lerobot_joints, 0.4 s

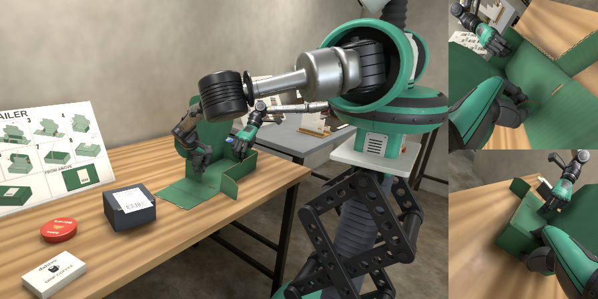R joints 40 33 -51 73 -89 66 104, 473 -104 815, 0 11 -99, -3 99 11, 3, tips 16 53 120, 21 70 125, 4 71 124, -12 72 121, -27 73 109. L joints 74 45 -104 78 124 -37 -91, 510 160 825, 24 -1 -97, 6 100 1, 0, tips 15 -40 123, 23 -52 125, 6 -51 122, -10 -43 56, -22 -42 51. Torso joints 333. Base. Camera -142 920 1308, 54 -76 -36, -80 -60 6
{"right_j1.pos": 40.4, "right_j2.pos": 32.5, "right_j3.pos": -50.6, "right_j4.pos": 72.9, "right_j5.pos": -89.5, "right_j6.pos": 66.1, "right_j7.pos": 104.3, "right_grip.pos": 3, "right_thumb_x.pos": 16.1, "right_thumb_y.pos": 53.0, "right_thumb_z.pos": 120.3, "right_index_x.pos": 21.2, "right_index_y.pos": 70.4, "right_index_z.pos": 124.7, "right_middle_x.pos": 3.6, "right_middle_y.pos": 71.2, "right_middle_z.pos": 124.4, "right_ring_x.pos": -12.1, "right_ring_y.pos": 71.8, "right_ring_z.pos": 121.2, "right_little_x.pos": -27.4, "right_little_y.pos": 73.1, "right_little_z.pos": 109.1, "left_j1.pos": 74.4, "left_j2.pos": 45.4, "left_j3.pos": -103.8, "left_j4.pos": 77.5, "left_j5.pos": 123.7, "left_j6.pos": -37.1, "left_j7.pos": -90.6, "left_grip.pos": 0, "left_thumb_x.pos": 15.2, "left_thumb_y.pos": -40.2, "left_thumb_z.pos": 122.9, "left_index_x.pos": 23.3, "left_index_y.pos": -52.3, "left_index_z.pos": 125.2, "left_middle_x.pos": 5.9, "left_middle_y.pos": -50.7, "left_middle_z.pos": 122.4, "left_ring_x.pos": -9.9, "left_ring_y.pos": -42.8, "left_ring_z.pos": 55.8, "left_little_x.pos": -21.9, "left_little_y.pos": -41.8, "left_little_z.pos": 50.6, "t1.pos": 332.6, "forward.pos": 0.0, "left.pos": 0.0, "turn_left.pos": 0.0}

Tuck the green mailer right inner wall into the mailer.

{"right_j1.pos": 38.8, "right_j2.pos": 31.2, "right_j3.pos": -48.3, "right_j4.pos": 68.6, "right_j5.pos": -85.0, "right_j6.pos": 66.0, "right_j7.pos": 98.4, "right_grip.pos": 0, "right_thumb_x.pos": 17.6, "right_thumb_y.pos": 66.7, "right_thumb_z.pos": 113.5, "right_index_x.pos": 20.5, "right_index_y.pos": 60.4, "right_index_z.pos": 122.2, "right_middle_x.pos": 4.5, "right_middle_y.pos": 66.7, "right_middle_z.pos": 123.1, "right_ring_x.pos": -12.1, "right_ring_y.pos": 68.8, "right_ring_z.pos": 121.2, "right_little_x.pos": -27.7, "right_little_y.pos": 71.1, "right_little_z.pos": 109.1, "left_j1.pos": 73.3, "left_j2.pos": 44.3, "left_j3.pos": -103.6, "left_j4.pos": 75.5, "left_j5.pos": 124.4, "left_j6.pos": -37.8, "left_j7.pos": -91.8, "left_grip.pos": 0, "left_thumb_x.pos": 21.7, "left_thumb_y.pos": -78.6, "left_thumb_z.pos": 100.2, "left_index_x.pos": 18.5, "left_index_y.pos": -31.7, "left_index_z.pos": 114.0, "left_middle_x.pos": 4.5, "left_middle_y.pos": -34.5, "left_middle_z.pos": 112.9, "left_ring_x.pos": -10.1, "left_ring_y.pos": -43.0, "left_ring_z.pos": 55.7, "left_little_x.pos": -21.2, "left_little_y.pos": -41.0, "left_little_z.pos": 51.0, "t1.pos": 332.2, "forward.pos": 0.0, "left.pos": -0.1, "turn_left.pos": 0.0}
